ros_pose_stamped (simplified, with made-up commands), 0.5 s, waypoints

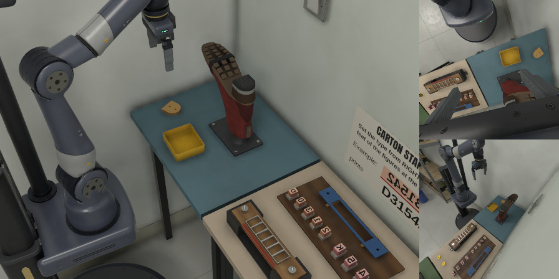R 357 90 510, 0 0 -100, 0 100 0, 110. Base. Camera 4 -1025 1342, 28 65 -71, 90 -43 -3
pose: {position: {x: 0.3567, y: 0.0900, z: 0.5101}, orientation: {x: 0.000, y: -1.000, z: 0.001, w: 0.000}}
gripper: {position: 0.1100}
base: {forward: 0.0000, left: 0.0000, turn_left: 0.000}

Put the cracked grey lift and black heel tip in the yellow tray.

pose: {position: {x: 0.3565, y: 0.0886, z: 0.5103}, orientation: {x: 0.000, y: -1.000, z: 0.000, w: 0.000}}
base: {forward: 0.0002, left: 0.0343, turn_left: 0.000}
